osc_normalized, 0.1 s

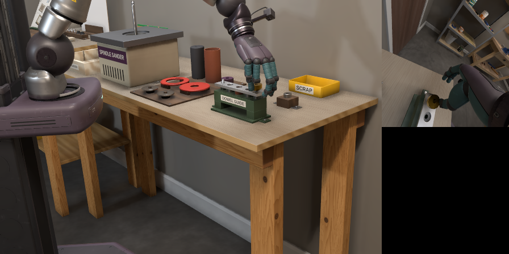R 581 -25 96, 0 0 -100, 43 -90 0, 49, tips 9 13 124, 24 77 125, 6 77 125, -10 40 66, -22 39 60. Base. Camera 411 -1158 421, -1 94 -34, 100 -1 -6

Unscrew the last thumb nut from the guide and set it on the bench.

[0.033, 0.039, -0.001, 0.000, 0.000, 0.000, 0.14, 0.004, 0.008, -0.001, 0.000, 0.000, 0.000, 0.000, 0.000, 0.000, 0.000, 0.000, 0.000, 0.000, 0.000, 0.000, 0.000, 0.000, 0.000]
